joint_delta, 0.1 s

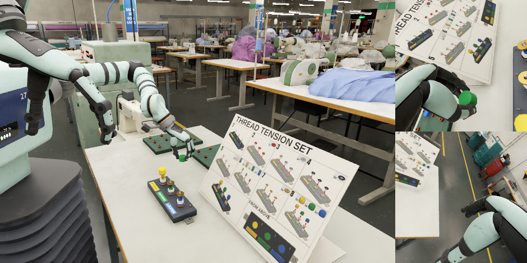R joints 105 94 -65 111 -117 98 -166, 468 -309 1225, 0 0 -100, 100 0 0, 81, tips 13 -10 103, 18 89 104, 3 90 105. L joints 67 76 -74 124 60 -68 92, 484 231 918, 3 -1 -100, -99 10 -3, 19, tips 13 -22 105, 20 -54 106, 5 -54 106. Torso joints 253. Base. Camera 664 -575 1336, -14 92 -37, 99 15 -1

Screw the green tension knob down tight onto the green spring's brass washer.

R499500500500500499500500 L515432494521502443529485t501487496i499507498m500506498 B500500500
